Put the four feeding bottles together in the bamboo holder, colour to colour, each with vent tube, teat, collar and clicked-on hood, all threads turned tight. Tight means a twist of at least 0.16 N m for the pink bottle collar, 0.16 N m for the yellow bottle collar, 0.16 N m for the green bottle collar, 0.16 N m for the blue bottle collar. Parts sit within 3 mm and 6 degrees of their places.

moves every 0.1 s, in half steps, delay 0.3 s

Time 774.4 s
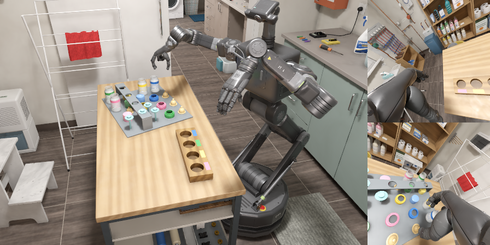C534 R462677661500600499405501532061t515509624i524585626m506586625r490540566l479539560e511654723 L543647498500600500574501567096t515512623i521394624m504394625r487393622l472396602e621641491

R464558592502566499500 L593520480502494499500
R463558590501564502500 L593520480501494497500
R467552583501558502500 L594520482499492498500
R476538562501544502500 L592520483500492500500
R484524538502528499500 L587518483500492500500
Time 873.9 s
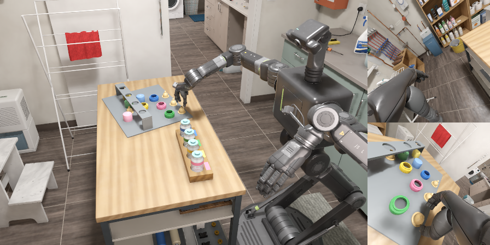C534 R491717628500600500447500585049t515515624i524579625m506579625r490540567l479539560e571656649 L563657407500600500589500545096t515512623i521394624m504394625r487393622l472396602e644650386

R499546503
R498540501
R500536500
R500530500
R502518499
R500506500
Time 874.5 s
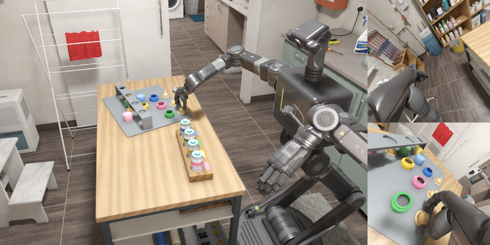C534 R491725628500600500447500585049t515515624i524579625m506579625r490540567l479539560e569657648 L563657407500600500589500545096t515512623i521394624m504394625r487393622l472396602e644650386

hold
hold
Rt500505500i500495500m500495500
hold
Rt500505500i500495500m500495500
Rt500504500i500495500m500495500
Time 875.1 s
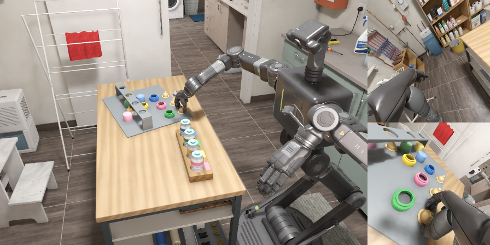C534 R491730628500600500447500585049t515515624i524579625m506579625r490540567l479539560e569658648 L563657407500600500589500545096t515512623i521394624m504394625r487393622l472396602e644650386

Rt500504500i500495500m500495500
Rt500504500i500495500m500495500
Rt500504500i500495500m500495500
Rt500505500i500495500m500495500
Rt499500500i500495500m501500500
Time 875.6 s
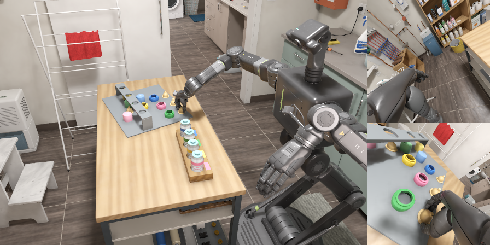C534 R491730628500600500447500585034t515521624i524571625m506571625r490540567l479539560e569658648 L563657407500600500589500545096t515512623i521394624m504394625r487393622l472396602e644650386

Rt500505499i500499499m500498499r500500499l500500499
Rt501510498i499497499m500496498r500500497l500500498
Rt501512497m500495498l501500497
R499484498500498500500t501509498r500500497
R499456498500494500500r500500497l501501497
